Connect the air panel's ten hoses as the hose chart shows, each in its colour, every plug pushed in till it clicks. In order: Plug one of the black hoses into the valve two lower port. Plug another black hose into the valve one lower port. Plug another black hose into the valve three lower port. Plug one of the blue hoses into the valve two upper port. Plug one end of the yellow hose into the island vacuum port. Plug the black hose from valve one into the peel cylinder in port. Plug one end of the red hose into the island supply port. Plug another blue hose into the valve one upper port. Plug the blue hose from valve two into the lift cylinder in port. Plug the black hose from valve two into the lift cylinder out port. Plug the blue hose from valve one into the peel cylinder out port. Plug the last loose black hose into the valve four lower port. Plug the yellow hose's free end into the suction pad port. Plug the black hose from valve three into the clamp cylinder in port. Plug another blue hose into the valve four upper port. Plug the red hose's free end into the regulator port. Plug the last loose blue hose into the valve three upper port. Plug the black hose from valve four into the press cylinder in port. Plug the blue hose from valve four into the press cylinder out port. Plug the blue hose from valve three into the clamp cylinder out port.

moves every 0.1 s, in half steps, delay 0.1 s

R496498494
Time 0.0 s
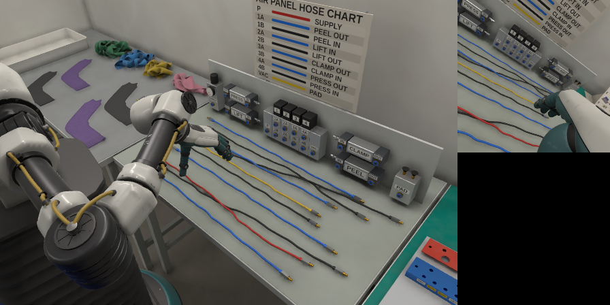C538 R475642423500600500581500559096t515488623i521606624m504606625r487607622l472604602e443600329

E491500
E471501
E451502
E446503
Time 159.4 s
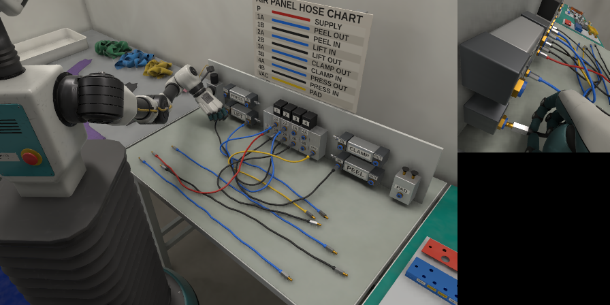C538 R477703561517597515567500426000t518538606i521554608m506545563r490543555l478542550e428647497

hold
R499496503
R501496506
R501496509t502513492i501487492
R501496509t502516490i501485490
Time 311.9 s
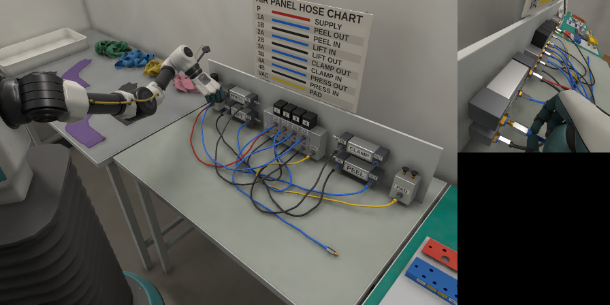C538 R477682562517597517571500429000t517537607i519552608m507545562r490543556l478542550e417642498

Rt502514492i503488493
hold
R502496500i503488492
R510494506
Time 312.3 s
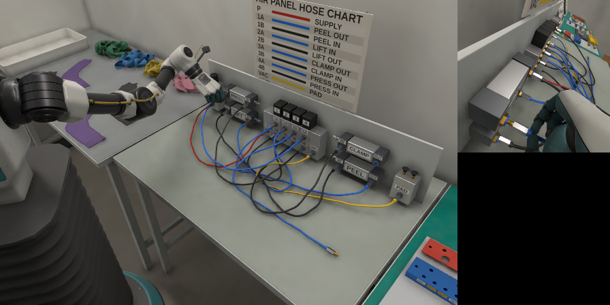C538 R477682562517597517571500429000t517537608i519552608m507545562r490543556l478542550e417642498

R515494511t502515490i503487491
R518494514t503518488i504485489
R516494515t503520486i504483487
Rt504522485i505481486
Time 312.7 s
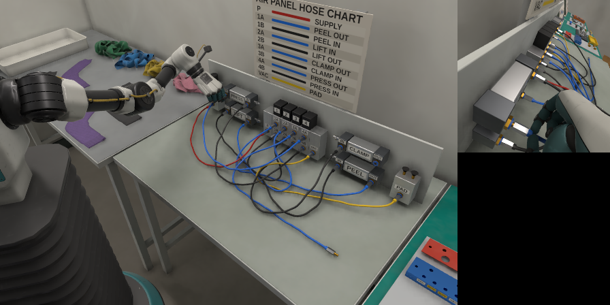C538 R479682563517597516571500429000t517537607i519552608m507545562r490543556l478542550e416637501

Rt504524483i505479483
Rt505526481i506477481
hold
hold
R504494501t504519487i504484488m500500502r500499502l500499501
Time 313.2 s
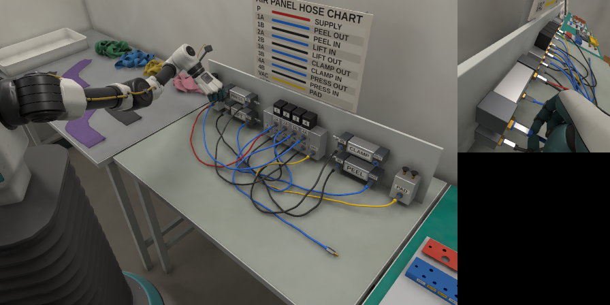C538 R479682564517597516571500430000t516537607i519552608m507545562r490543556l478542550e415636503

R500494498t502506495i501498496m500499505r500498506l501499503
R499494496t501495500i499509499m499499510l501497506
R499492496t501493501i499511500m500499506r500499508l501498507
R497488495t501493502i498510501m500500503r500499505
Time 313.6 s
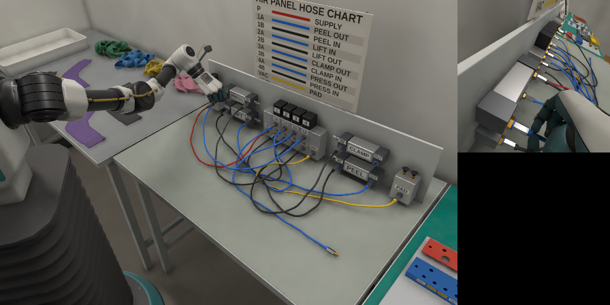C538 R479682564517597517571500430000t517536606i519555607m507544567r490541560l479540553e416638501

R493482489t501493500i499507501m500500502r500499503
R490476484t500494499i499505500m500500504r500500501l500500501
R490474476500502500500t500496499r500500501l500500501
R492474461498504500500
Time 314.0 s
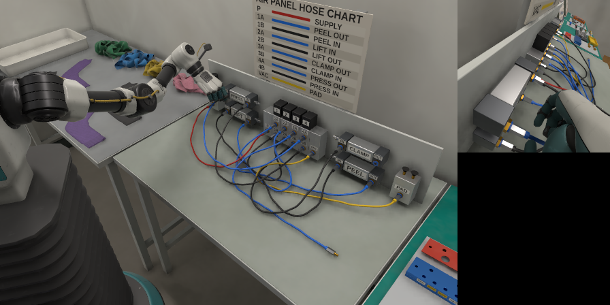C538 R478680562517597517571500429012t518528607i517566608m506543572r490540565l479539558e417640499

R495476448499506502500
R499484447500506502500
R501492454500506500500
R502496473
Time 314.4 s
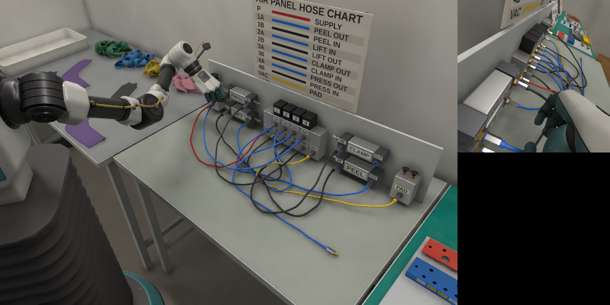C538 R477676554517597516568500427015t518526607i517568608m507543574r490540566l479539559e424646490

hold
hold
hold
B500499497
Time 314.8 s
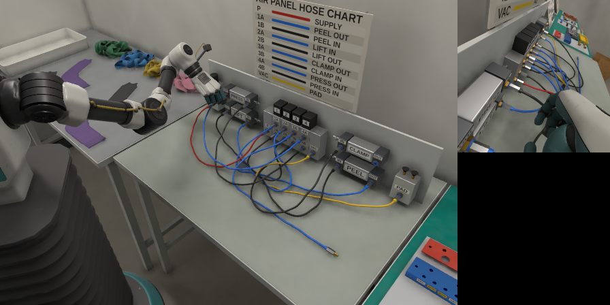C538 R478676551518597516567500426015t518526607i517568608m507543574r490540566l479539559e426647487

B501495489
B501490477
B501485464
B502480453
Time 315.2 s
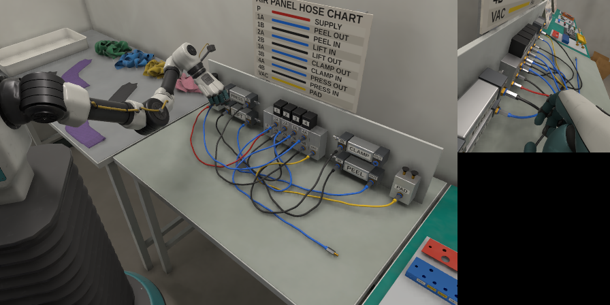C538 R483676547518597515565499424015t518526607i517568608m507543574r490540566l479539559e430647485

B502476443
B502472434
B502470429
B502467424
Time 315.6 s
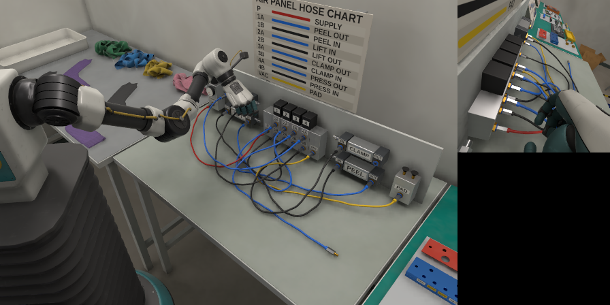C538 R512676524520597512551500414015t518526607i517568608m507543574r490540566l479539559e448647472

B501467422
B501467421
B502468425
B502470429
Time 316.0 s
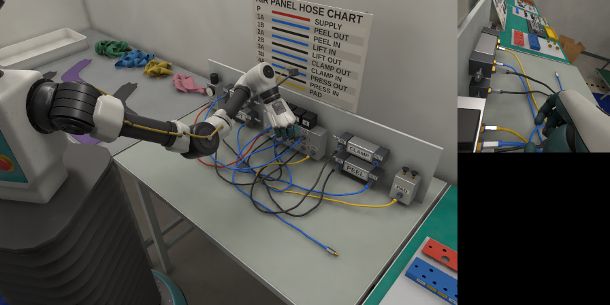C538 R544676484522597507530500405015t518526607i517568608m507543574r490540566l479539559e470647448

R494496500500500500500 B502473434
B502476443
B501480454
B501485465
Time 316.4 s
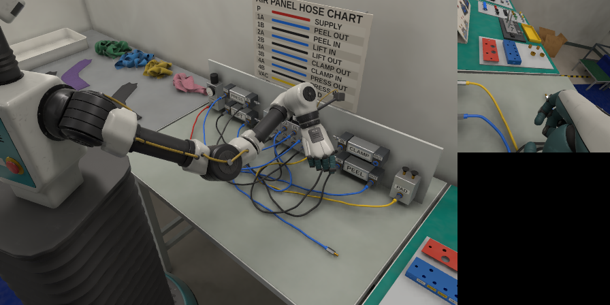C538 R564676446523597502511500401015t518526607i517568608m507543574r490540566l479539559e484647425

B501490476
B501495488
R496494502
hold
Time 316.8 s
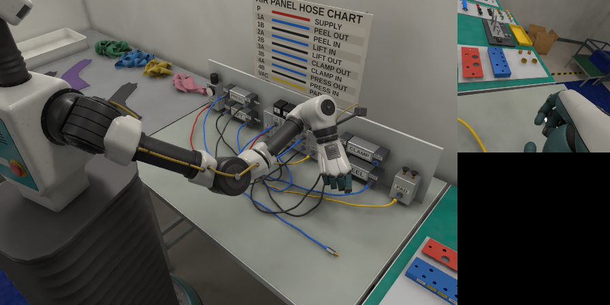C538 R569676430523597501503500400015t518526607i517568608m507543574r490540566l479539559e489647415

hold
hold
hold
hold
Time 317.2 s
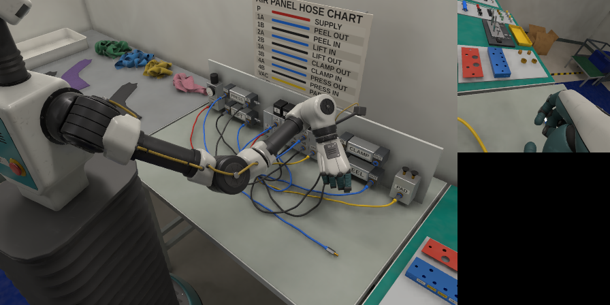C538 R569676430523597501503500400015t518526607i517568608m507543574r490540566l479539559e489647416

hold
hold
R491500491500500493500t500498500i500502500
R486506482502500484500
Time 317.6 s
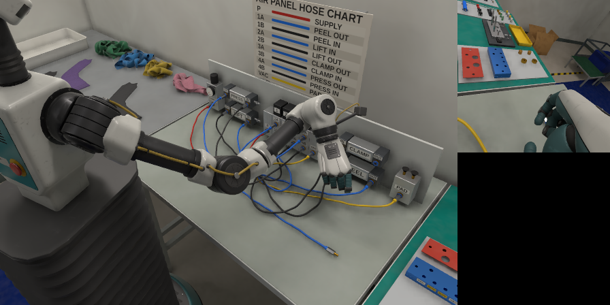C538 R569676430523597501503500400015t518526607i517568608m507543574r490540566l479539559e489647416

R475516467502502477500t499499500
R465524453500502476500
R455534440500502480500
R449540434501502488500
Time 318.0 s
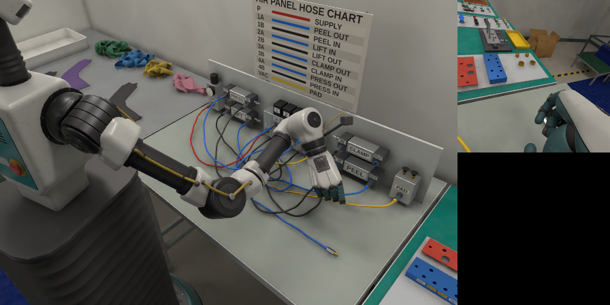C538 R565681423538592501502500400017t517524607i517570608m507544574r490540566l479539559e485652400

R449550434502502501500
R454558437501502513500
R463564449499502522500
R471566462500500527500
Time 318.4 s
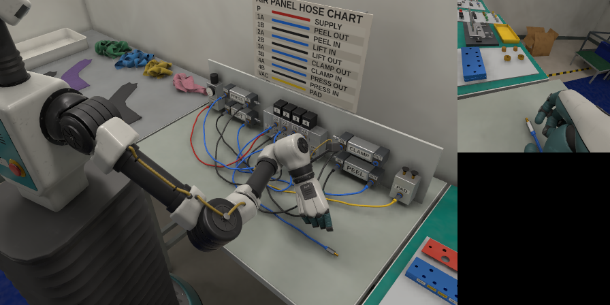C538 R555692409537593501501500400017t517525607i517570608m507544574r490540566l479539559e483648377

R482554474500500524500
R487538483500500520500
R490518493
R494504498499500504500
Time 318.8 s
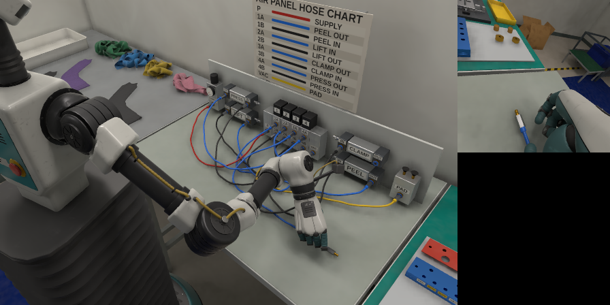C538 R551703404522598501501500400017t517525607i517570608m507544574r490540566l479539559e482648374

R497496500
hold
hold
hold
R507504493
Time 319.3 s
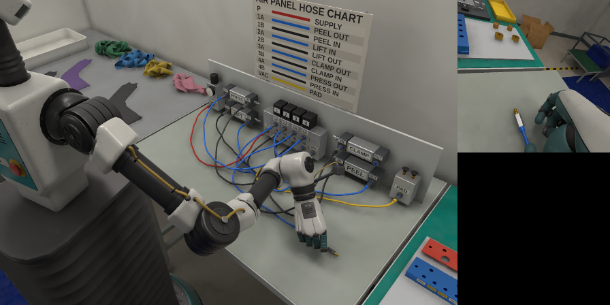C538 R551703404521598500501500400017t517525607i517570608m507544574r490540566l479539559e481648375

R517514487
R513526489500502500500
R502532497
R500528500
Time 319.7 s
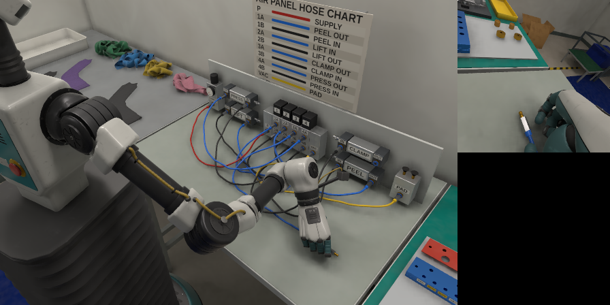C538 R553708402520598500500500400017t517525607i517570608m507544574r490540566l479539559e481650377

R497518500
R497508500
hold
Rt500499501
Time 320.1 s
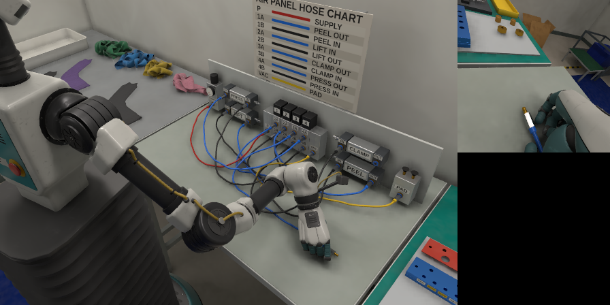C538 R553711402521598500500500400016t517525606i517570607m507544574r490540566l479539559e479653379

Rt501504501i500495501
hold
Ri500495500
Ri501495500
Ri501495500
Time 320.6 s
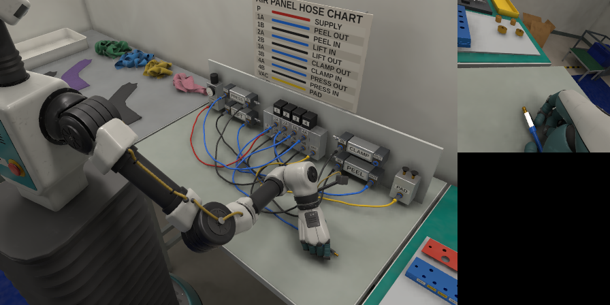C538 R553711403521598501501500400013t517526606i517565608m507544574r490540566l479539559e479653379

Rt500499500i501495500
Ri500495500
Ri500495500
Ri500495500
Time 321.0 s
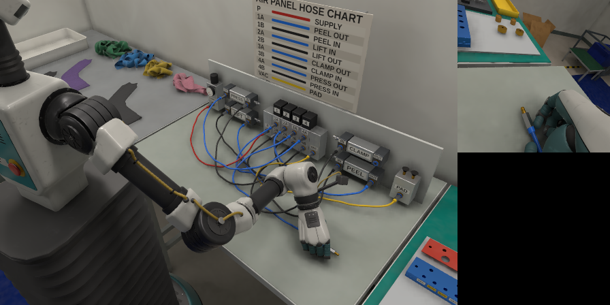C538 R553711402521598501500500400011t517526606i518560608m507544574r490540566l479539559e479653379

Ri501495500
Ri501495500
Ri501495500
Ri500495500
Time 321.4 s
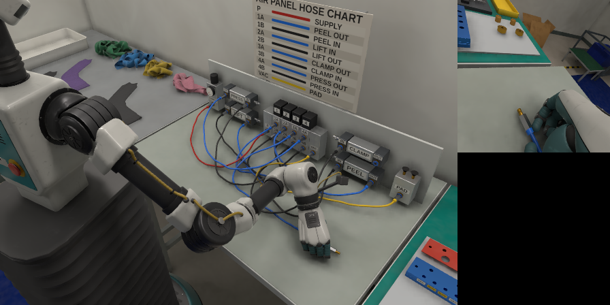C538 R553711402521598500500500400009t517525606i519555608m507544574r490540566l479539559e479653379

hold
Ri500498500
Rt501509498i502492496m500500499r500500499l500501499
Rt502519493i504485489m500500497r500500497l501501498
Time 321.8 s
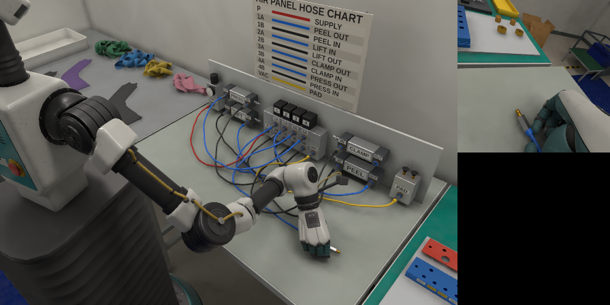C538 R553711402521598500500500400008t517525606i519553608m507543574r490540566l479539559e479653379

Rt503526488i505479483l501500497
R497498498t503524489i504482485m500500497r500500497l501500497
R497490498t503523489i505481485m500500497r500500497
R497480498t503523487i505480483m500500497r500500497l500500498
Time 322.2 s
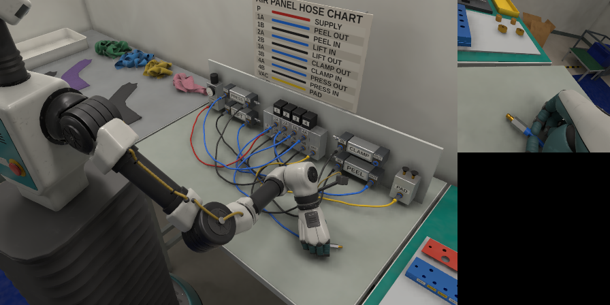C538 R553711403521598500500500400000t518534605i520549606m507544571r490540563l479539556e479653379

R498470499t503522487i505480483m500500497r500500497l500500498
R497464500t502518489i504482486m500500497r500500497l500500498
R497460500t502515492i504485489m500500497l500501498
R497466500t502512493i503488491m500500497r500501497l500501498
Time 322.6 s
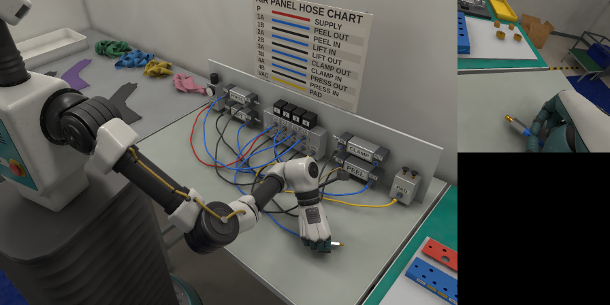C538 R553706402521598500500500400000t517535607i519549608m507544567r491540559l479539554e481650377

Rm500500497l500501498
hold
Rm500501498r499501499l500501499
hold
R499494502500498500500r499501499
